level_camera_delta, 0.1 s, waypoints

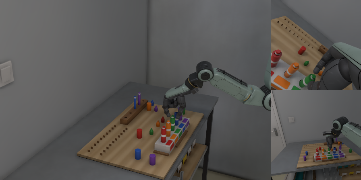R 181 765 1503, 0 100 0, -91 0 42, 12, tips 19 36 149, 20 80 150, 9 53 79, -14 50 72. Base. Camera 899, 0 39 92, 100 0 0

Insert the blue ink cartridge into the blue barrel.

R500494500500500500502t500499500i500500501m499500506r500499507 B500500500
